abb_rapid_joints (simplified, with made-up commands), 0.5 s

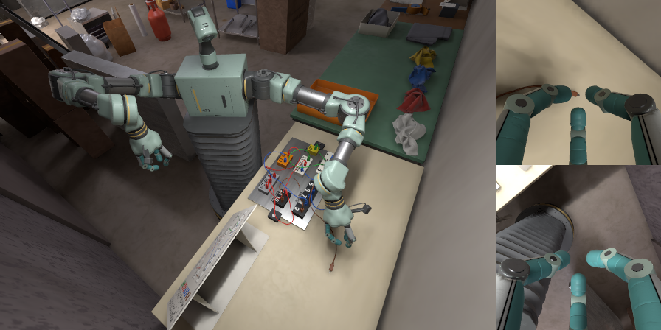R joints 126 30 -104 104 -92 106 -54, 436 -120 354, 0 0 -100, 0 -100 0, 23, tips 0 -19 146, 17 9 147, -17 10 147. L joints 94 68 -107 94 -144 71 51, 585 529 142, 50 32 -81, 68 43 59, 19, tips 0 18 147, 15 -9 147, -15 -9 146. Torso joints 391. Base. Camera 857 308 947, -58 -15 -80, -12 99 -10
T_ROB_R: MoveAbsJ [126.5,30.1,-103.9,104.5,-92.4,106.3,-53.7], v10, fine, tool0;
T_ROB_R: g_MoveTo 22.6;
T_ROB_R: Set_thumb [0.0,-19.0,146.3];
T_ROB_R: Set_index [16.9,9.4,146.6];
T_ROB_R: Set_middle [-16.9,10.0,146.8];
T_ROB_L: MoveAbsJ [93.8,67.7,-106.6,93.7,-144.4,71.3,51.4], v10, fine, tool0;
T_ROB_L: g_MoveTo 19.2;
T_ROB_L: Set_thumb [0.0,17.7,146.7];
T_ROB_L: Set_index [15.3,-8.6,146.6];
T_ROB_L: Set_middle [-15.0,-9.0,146.3];
Set_torso [391.0];
Set_base [0.0,0.0,0.0];

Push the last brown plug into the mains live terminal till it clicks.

T_ROB_R: MoveAbsJ [126.5,30.1,-104.0,104.4,-92.5,106.3,-53.8], v10, fine, tool0;
T_ROB_R: g_MoveTo 22.7;
T_ROB_R: Set_index [17.0,9.4,146.5];
T_ROB_R: Set_middle [-16.6,9.8,146.7];
T_ROB_L: MoveAbsJ [84.1,73.4,-104.8,91.5,-137.6,38.8,40.7], v80, fine, tool0;
T_ROB_L: g_MoveTo 19.9;
T_ROB_L: Set_thumb [0.0,18.4,146.2];
T_ROB_L: Set_index [15.7,-8.7,146.4];
T_ROB_L: Set_middle [-15.3,-9.2,146.4];
Set_base [0.1,-0.1,0.0];
